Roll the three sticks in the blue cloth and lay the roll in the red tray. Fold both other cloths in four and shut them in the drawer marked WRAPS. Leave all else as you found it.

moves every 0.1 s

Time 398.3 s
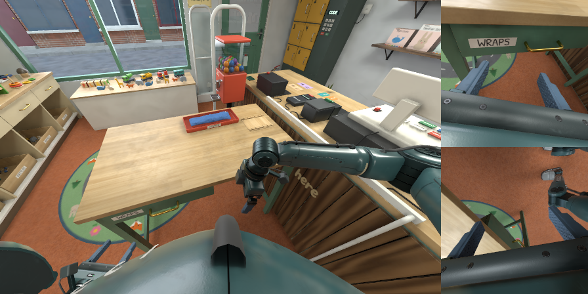C544 R516621313483599500502500400110e598559294 L411651284507544590600500492087e368564246 E502544

L505486471496501500500
L503492482
hold
L500500500500500500500
hold
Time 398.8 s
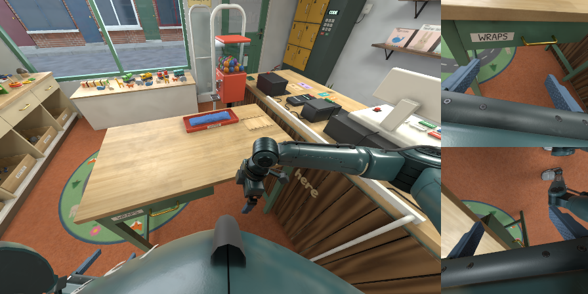C544 R516621313483599500502500400110e598559293 L412648277507547588600500492110e367561243 E502544

hold
hold
hold
hold
hold
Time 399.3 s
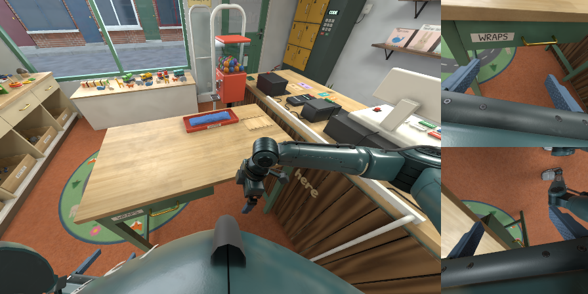C544 R516621313483599500502500400110e598559293 L412648278507547588600500492110e367561243 E502544

hold
hold
hold
hold
hold
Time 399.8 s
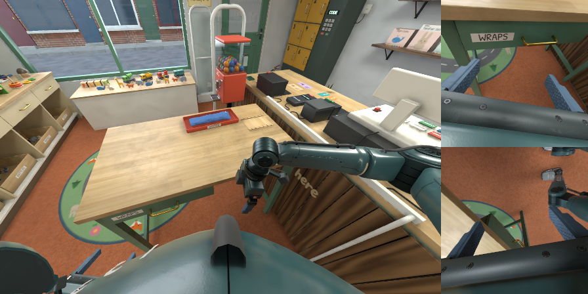C544 R516621313483599500502500400110e598559293 L412648278507547588600500492110e367561243 E502544

done
